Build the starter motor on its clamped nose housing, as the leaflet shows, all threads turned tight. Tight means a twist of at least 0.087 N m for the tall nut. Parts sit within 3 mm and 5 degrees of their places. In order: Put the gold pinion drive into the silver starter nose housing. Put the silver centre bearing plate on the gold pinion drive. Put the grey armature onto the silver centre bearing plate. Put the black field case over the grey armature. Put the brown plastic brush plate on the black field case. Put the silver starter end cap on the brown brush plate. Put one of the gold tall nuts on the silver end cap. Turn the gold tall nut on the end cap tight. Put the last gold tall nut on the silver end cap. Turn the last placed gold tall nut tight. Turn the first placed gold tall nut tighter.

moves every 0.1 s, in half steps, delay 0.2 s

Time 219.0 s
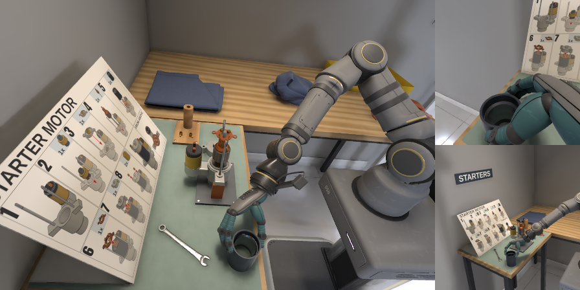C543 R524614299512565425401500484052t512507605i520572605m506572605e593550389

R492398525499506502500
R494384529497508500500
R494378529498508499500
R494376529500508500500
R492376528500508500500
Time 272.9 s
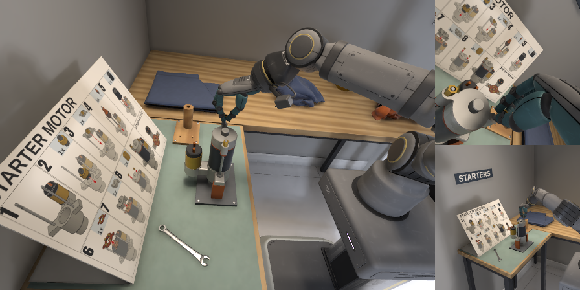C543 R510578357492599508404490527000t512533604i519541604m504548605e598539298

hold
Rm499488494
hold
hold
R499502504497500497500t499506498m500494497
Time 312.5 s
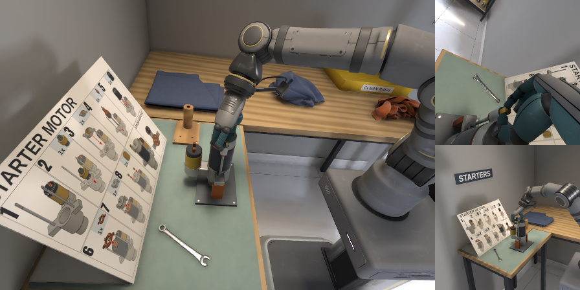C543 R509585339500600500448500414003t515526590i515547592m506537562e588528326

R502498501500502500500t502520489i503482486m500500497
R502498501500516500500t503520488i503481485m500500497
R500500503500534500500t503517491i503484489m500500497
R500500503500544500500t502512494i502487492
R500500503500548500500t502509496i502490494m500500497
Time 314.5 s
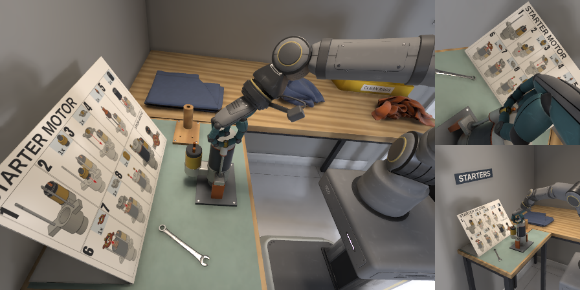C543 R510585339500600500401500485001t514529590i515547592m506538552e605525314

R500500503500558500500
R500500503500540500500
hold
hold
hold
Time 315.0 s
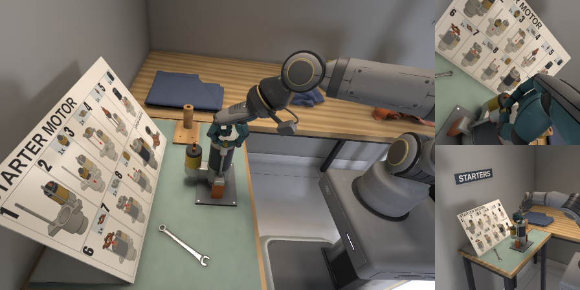C543 R510585339500600500402500522001t514529590i515547592m506538552e605533301

R500500503500522500500
R502500501500544500500
R503500503500558500500
R503500503500562500500e478572446
R503500503500562500500
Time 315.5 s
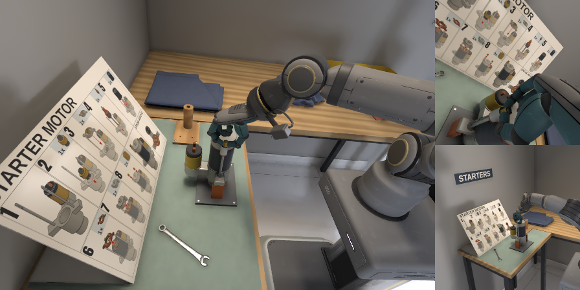C543 R510585339500600500407500538001t513529590i515547592m506538552e605537297

R503500503500562500500
R503500503498562499500
R502500501498560499500
R503500503500542500500
R502500501500520500500
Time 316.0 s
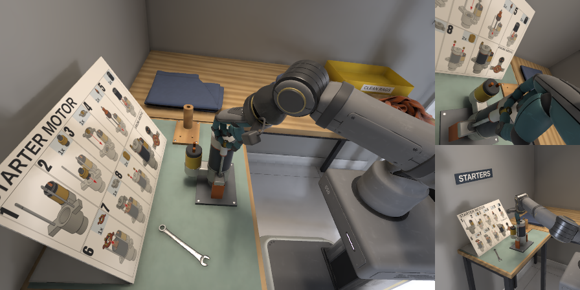C543 R510585339500600500436500577001t513529590i515547592m506538552e599551288

hold
hold
R502498501t505516491i504484489
Rt501506497i501494497
R502496501t500499500i500501500
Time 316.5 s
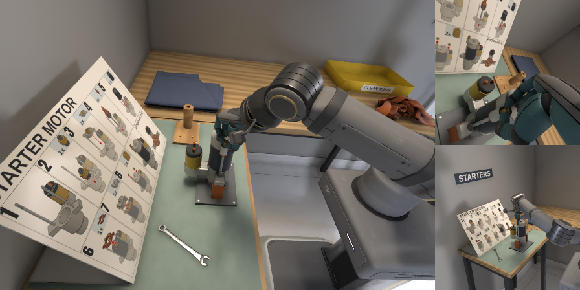C543 R510585339499600500447500585001t513529590i515547592m506538552e596556287

Rt500498500
Rt500498500i500502500
Rt500497500i500502500
Rt500495500i499507499m500500502
Rt501496500m500499505
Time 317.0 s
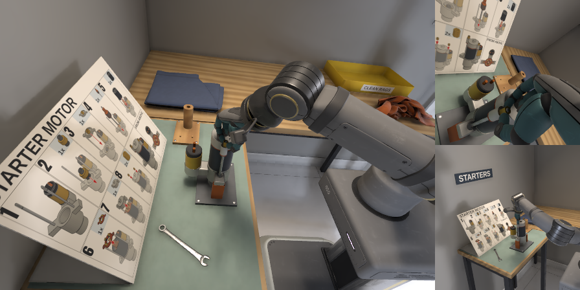C543 R510585339500600500447500585004t513527590i515549593m506538552e596555287

Rt501498500m500498506
R499498502i500501500m500499506
R499484502500498500500m500500505
R500470503500494500500
R500474503500480500500e508482507
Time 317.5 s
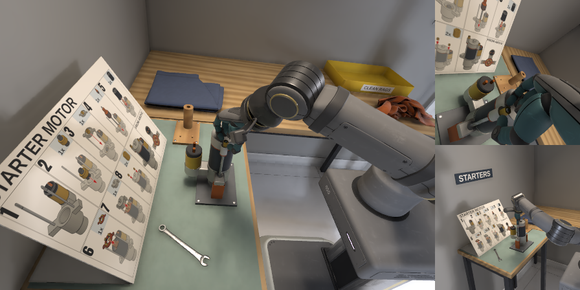C543 R510584339500600500446500584010t514523590i514555592m506536560e596555287

R500486503500466500500e516476506
R499496502500452500500m500500501
R499498502500444500500
R499500502500440500500
R499500502500438500500
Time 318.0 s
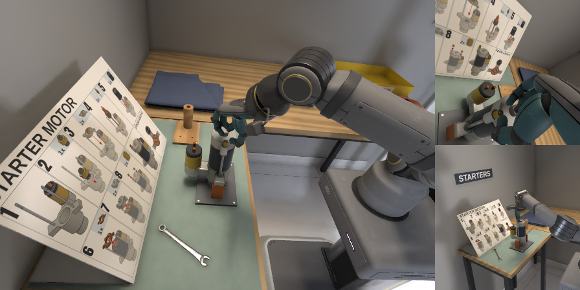C543 R510580339500600500428500570010t514523590i515555592m506536562e599550289

R499500502500438500500
R499498504500438500500e515438556
R497498503500438500500
R497498503500438500500
R499500502500440500500
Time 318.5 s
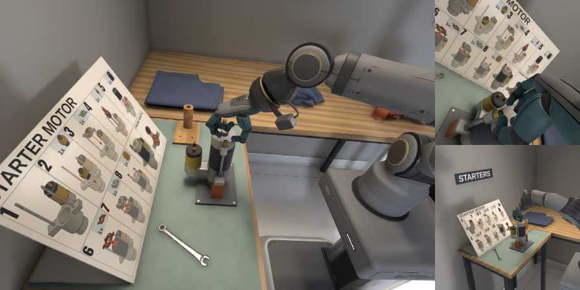C543 R510580339500600500403500523010t514523590i515555592m506536562e606533301

R499500502500444500500
R499498502500456500500
R499498502500470500500
R500500500500484500500e494494513
R500500500
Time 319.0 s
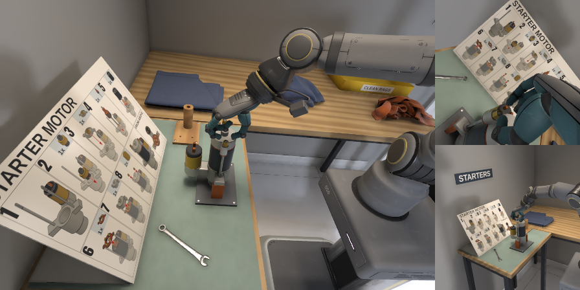C543 R510580339500600500401500484010t514523590i515555592m506536562e606524315

hold
hold
R500510503
R500522503498502499500
R500526503
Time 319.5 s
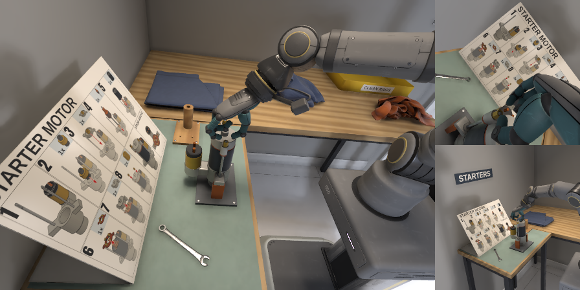C543 R510580339500600500402500481010t514523590i515555592m506536562e606524315

R499522502t501502500i500497500
R499514502t501505500i501495500
Ri501495500
Ri500495500
Ri500495500
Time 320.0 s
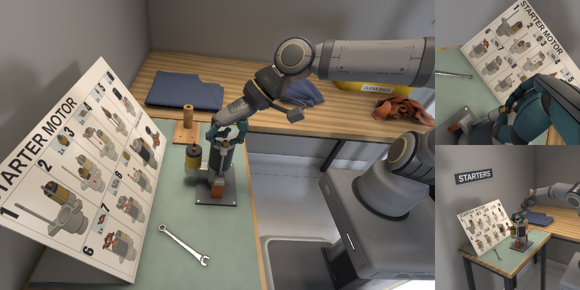C543 R510585339500600500402500482006t515526590i515552592m506536562e605524315

Rt500501500i501495500
Rt500499500i500500499
Rt500505497i501493496m500500499
Rt502514492i503486490m500500497
Rt503519488i505481486
R502500501500502500500m500500497
R502498501500518500500t503519488i505480485m500500497
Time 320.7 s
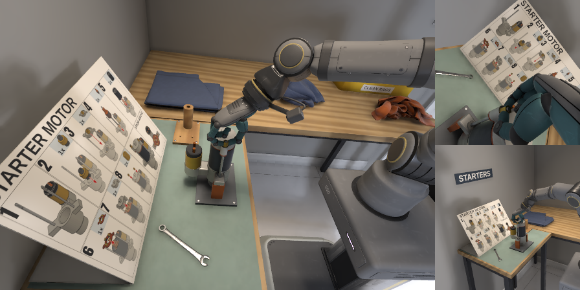C543 R510585339500600500402500481000t515529590i515547591m506536560e605524315

R502500501500534500500
R502500501500546500500t503519488m500500497
R502500501500548500500
R502500501500550500500
R500500503500548500500m500500498e495548438
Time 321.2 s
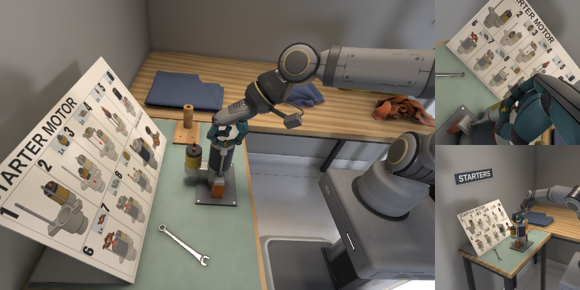C543 R510585339500600499400500506000t513529590i515548592m506537556e606528307

R500500503500534500500
hold
Rm500501499
hold
hold
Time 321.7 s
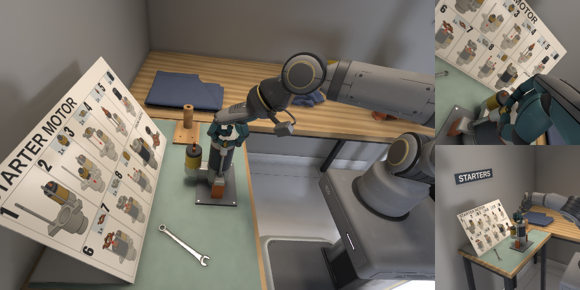C543 R510585339500600499404500528000t512529590i515548592m506537554e605534299

Rt503511494i502488493
R500498503t500499500i500499500m500499500
Ri500501500
R500498500t500498500i499502500
Rt500498500i499503500
Rt500497500i499503500
Rt501495500i499506499m500500504
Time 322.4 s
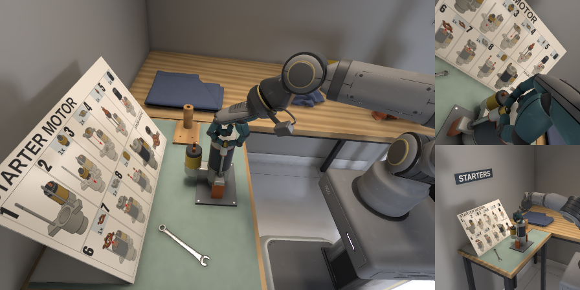C543 R510585339500600499404500528004t512527590i515550592m506537553e605535299

Rt501497500m500500505
Rt502499500m500500506
R499498502i500501500m500500505
R499484502500498500500
R500470503500492500500m499500502
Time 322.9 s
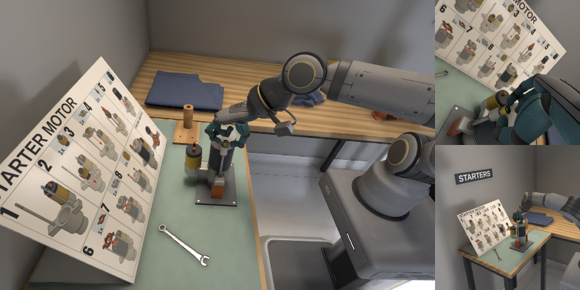C543 R510585339500600499404500528010t513524590i515556591m506536559e605535299

R499472502500476500500
R499484502500460500500
R499496502500446500500
R497500503500444500500e497460568
R497498503500452500500
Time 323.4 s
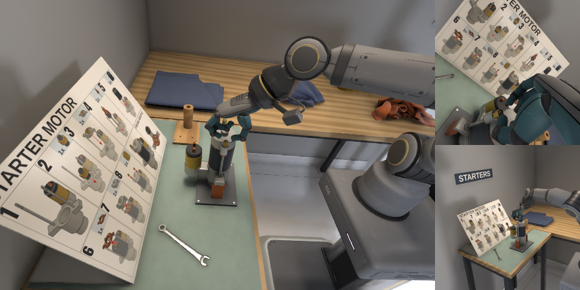C543 R510581339500600500401500511010t514524590i515556592m505536562e606531304

R499498502500464500500
hold
hold
hold
R499510502
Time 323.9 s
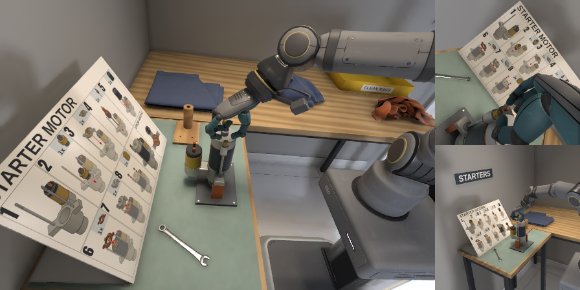C543 R510580339500600500402500481010t514524590i515556592m505536562e606524315

R500520500
R500526500
R500522500498498499500t501502500i500497500
R499514502t501505500i501495500
Ri500495500
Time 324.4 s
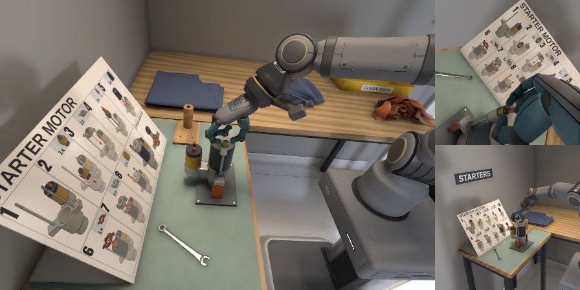C543 R510584339500600500402500481009t514524590i515555592m505536562e605524316

Ri500495500
Ri500495500
Rt500496500i501495500
hold
Rt501506496i502493495
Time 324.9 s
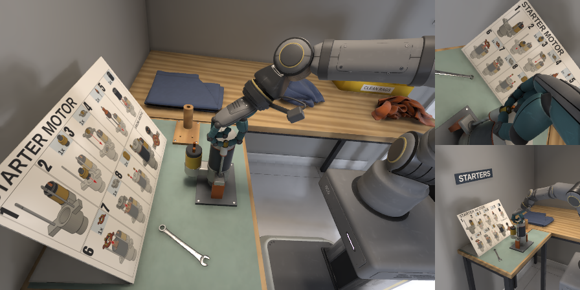C543 R510585339501600499402501480003t515527591i515549592m505536562e605524316

Rt502515493i503487491m501500498
Rt503521488i504482485m501500497
R502500501499504502500t502517491i504483488
R502500504499518502500t502519489i504481486m500500497
R502500504500536500500t503520488i505481485
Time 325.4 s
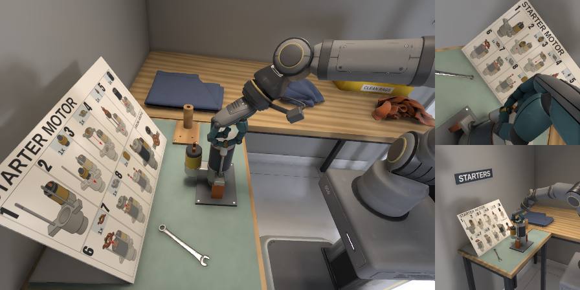C543 R510585339501600499402500481000t515529589i515547592m506536559e605524316

R502500504501548498500m500500497
R502500504503550500500e502538433
R500500506500534500500
R500500506500518500500m500500498
hold
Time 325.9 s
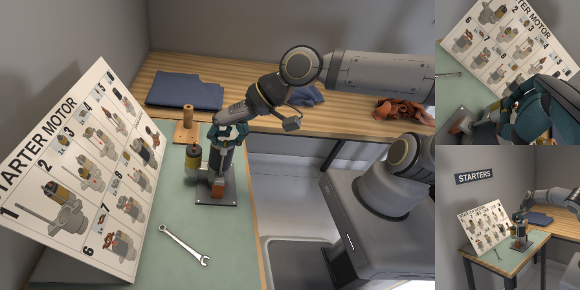C543 R510585339500600500401500511000t512529590i516548592m506536556e606530305

hold
Rm500501499
Rt504515491i503484489
Rt502505498i501494497m499500500
R502498507t500499500i500501500m500499501
Rt500498500
R500498506t500498500i500502500
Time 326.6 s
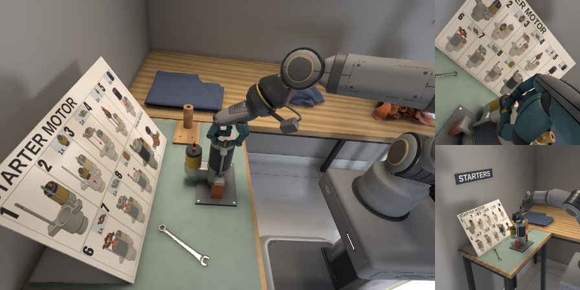C543 R510585339500600500401500513001t512529590i516548592m505537554e606530304

Rt500497500i500502500
Rt500494500i499507499m500500501
Rt501496500m500500504
Rt502498500i499504499m500500505
R499496502m500500505
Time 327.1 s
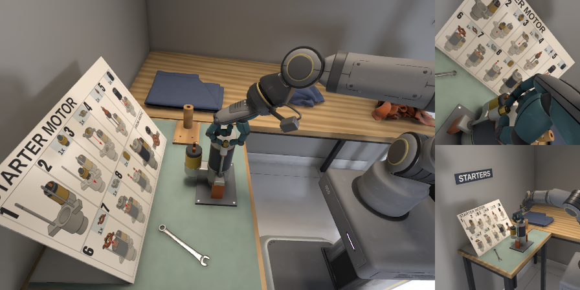C543 R510585340500600500401500514009t512523590i515555592m506536556e606530304

R499480502m500501504
R502462501t500497501i499503500
R514440502t500491502i499509500
R533430502t498486502i498513500e529496494
R561430503t499486506i499516507e551498486
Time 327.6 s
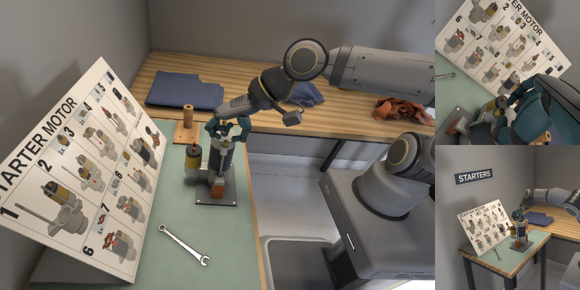C543 R510580339500600500401500514013t514522590i514558591m506537562e606530304

R580440503t499485510i499517513e564502478
R577456503t500484511i500517511e559504480
R560470504t502484506i501513504e543506484
R531486503t501490502i501506500
R513494503t500495500
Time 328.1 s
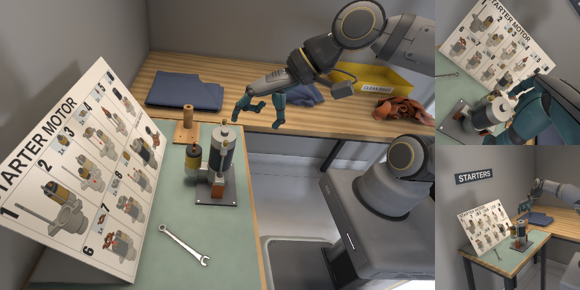C543 R526566340500600500401500514054t513495604i512587604m506537562e619530300

Rt499498500
R499500502
hold
hold
hold
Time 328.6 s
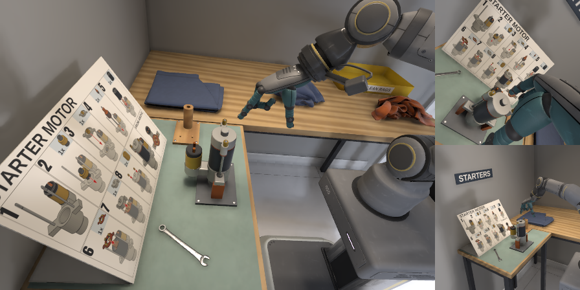C543 R528565340500600500401500514061t513490603i513589604m506537562e620530300

hold
hold
hold
hold
hold
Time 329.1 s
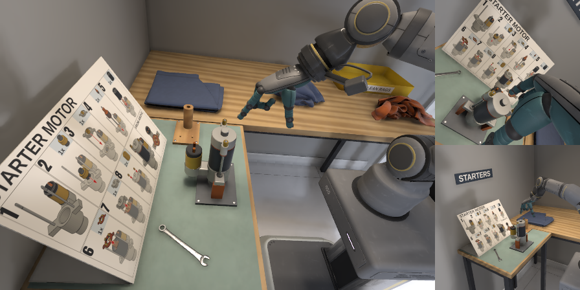C543 R528565340500600500401500514060t513490603i513589604m506537562e620530300

hold
hold
hold
hold
hold
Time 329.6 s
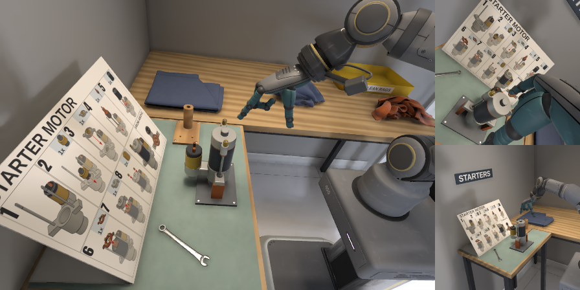C543 R528565340500600500401500514060t513490603i513589604m506537562e620530300

done
